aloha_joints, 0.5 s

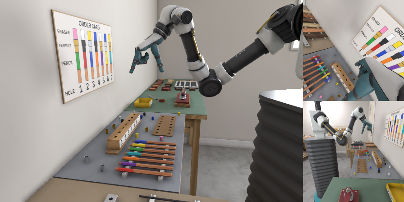R joints 34 30 122 34 -115 17, 476 -328 1176, 0 0 -100, 100 0 0, 72, tips 15 -12 123, 16 105 124, 6 44 74, -10 40 66, -21 39 60. Torso joints 439. Base. Camera 612 414 1254, -20 -95 -26, -98 21 -1
[0.600, 0.526, 2.129, 0.585, -2.003, 0.296, 0.75, 0.015, -0.012, 0.123, 0.016, 0.105, 0.124, 0.006, 0.044, 0.074, -0.010, 0.040, 0.066, -0.021, 0.039, 0.060, 0.439, 0.000, 0.000, 0.000]

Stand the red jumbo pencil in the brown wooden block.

[0.558, 0.465, 2.093, 0.635, -1.925, 0.178, 0.45, 0.015, 0.008, 0.124, 0.016, 0.083, 0.125, 0.006, 0.044, 0.074, -0.010, 0.040, 0.066, -0.021, 0.039, 0.060, 0.439, 0.000, 0.000, 0.000]
